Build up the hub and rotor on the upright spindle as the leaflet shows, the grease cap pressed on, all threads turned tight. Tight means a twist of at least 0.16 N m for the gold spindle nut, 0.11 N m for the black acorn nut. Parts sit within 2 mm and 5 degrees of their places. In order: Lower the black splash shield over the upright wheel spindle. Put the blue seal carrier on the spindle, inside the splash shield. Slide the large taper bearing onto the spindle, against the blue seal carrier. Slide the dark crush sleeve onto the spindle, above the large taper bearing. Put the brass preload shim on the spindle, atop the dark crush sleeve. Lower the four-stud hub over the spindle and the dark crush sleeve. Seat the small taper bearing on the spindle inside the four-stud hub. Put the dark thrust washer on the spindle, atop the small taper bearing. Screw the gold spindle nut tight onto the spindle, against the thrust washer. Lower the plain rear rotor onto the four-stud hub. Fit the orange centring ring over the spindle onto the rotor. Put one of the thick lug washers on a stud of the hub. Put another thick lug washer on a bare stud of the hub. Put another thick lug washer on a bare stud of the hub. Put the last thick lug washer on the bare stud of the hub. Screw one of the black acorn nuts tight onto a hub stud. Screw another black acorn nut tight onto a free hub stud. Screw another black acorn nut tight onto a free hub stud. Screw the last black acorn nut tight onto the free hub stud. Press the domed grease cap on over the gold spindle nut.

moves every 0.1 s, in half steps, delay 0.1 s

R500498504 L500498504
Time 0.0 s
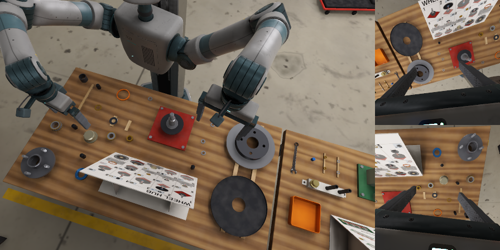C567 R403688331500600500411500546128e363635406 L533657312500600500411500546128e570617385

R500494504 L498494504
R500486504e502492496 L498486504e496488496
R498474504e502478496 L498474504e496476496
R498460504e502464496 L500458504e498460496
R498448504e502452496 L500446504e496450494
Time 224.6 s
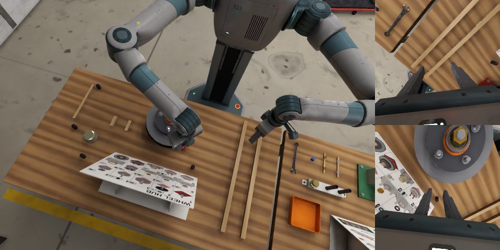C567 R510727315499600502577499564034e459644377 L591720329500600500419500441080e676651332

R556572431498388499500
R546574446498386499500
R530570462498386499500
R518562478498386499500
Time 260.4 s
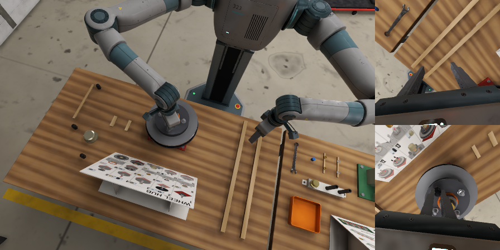C567 R491723340500600500470500595018e433642401 L591720330500600500419500441080e676651332

R500498500500654500500
R501498502500656500500e501500498
R501498502500658500500
R501498502500658500500
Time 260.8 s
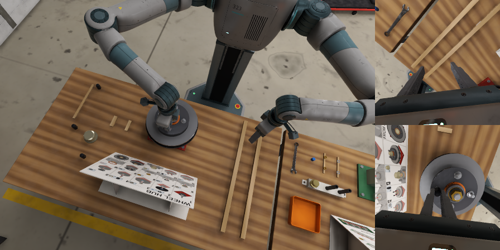C567 R491724340500600500548500588018e433642401 L591720329500600500419500441080e676651332

R501498502500656500500e505498494
R501498502500656500500
R501498502500656500500
R501498502500656500500
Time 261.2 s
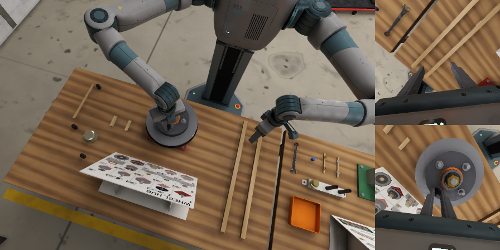C567 R491724340500600500598500522018e433642401 L591720329500600500419500441080e676651332

R501498502500656500500e505500494
R501498502500656500500
R501498502500656500500
R502498501500654500500e505500494
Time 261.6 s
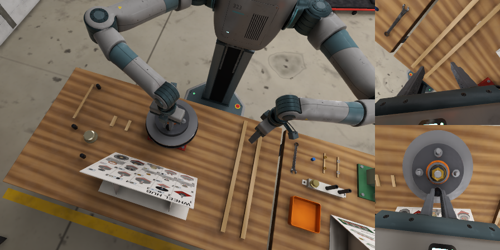C567 R491724340500600500582500442018e433642401 L591720329500600500419500441080e676651332

R502498501500652500500
R502498501500642500500
R502498501500602500500
R502498501500560500500
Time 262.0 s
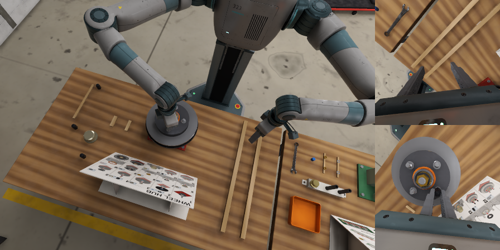C567 R491724340500600500516500401018e433642401 L591720329500600500419500441080e676651332

hold
hold
hold
hold
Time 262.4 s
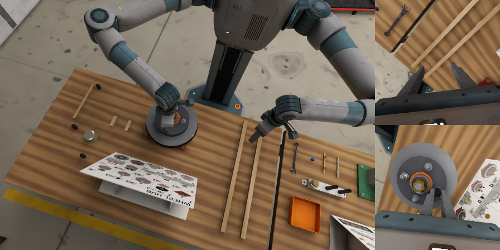C567 R491724340500600500501500400019e433642401 L591720329500600500419500441080e676651332

R501498502500504500510
hold
R501498502
hold
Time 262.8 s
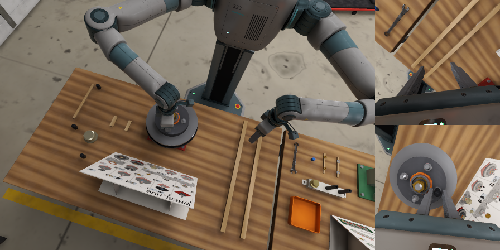C567 R491724340500600500499500400029e433642401 L591720329500600500419500441080e676651332

R501496502
R501486502e503486497
R501472502e502478499
R501456502e502476499
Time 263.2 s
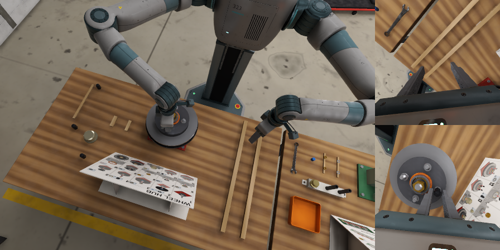C567 R491722340500600500498500400029e434641401 L591720329500600500419500441080e676651332

R495446506e499474504
R470446524500496500500
R439454546500488500500
R410476567500468500500
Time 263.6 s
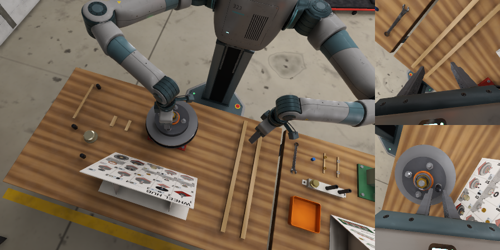C567 R489715341499600500499500400029e433637403 L591720329500600500419500441080e676651332

R395500580500446500506
R388520586500430500500
R386532587500422500500
R386536587500420500500e449526620
